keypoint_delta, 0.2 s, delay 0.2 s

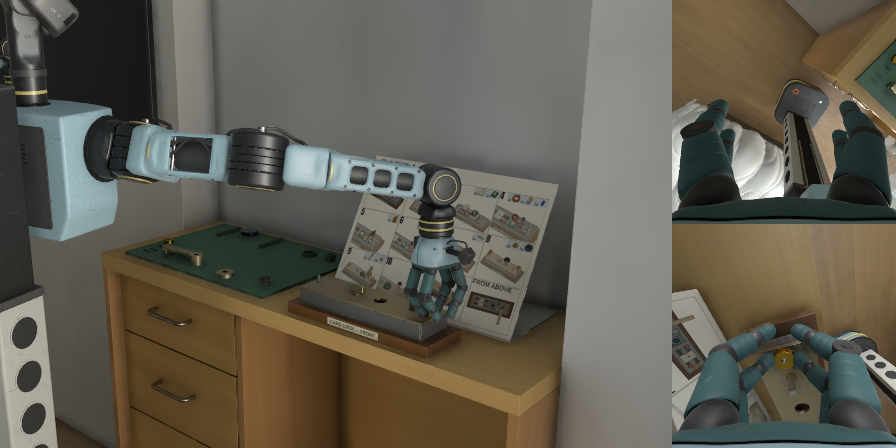R 177 540 1359, 3 100 -6, -84 0 -55, 15, tips 19 -16 131, 19 15 131, -19 17 131, -19 -17 131. L -719 356 1911, 0 100 0, 100 0 -8, 112, tips 19 66 131, 19 -66 131, -19 -66 131, -19 66 131. Base. Camera 613, 0 27 96, 100 0 0

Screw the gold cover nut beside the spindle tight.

R500500501517500512483500490t500490500i500511500m500476485r500519488 L500500500500500501500500501
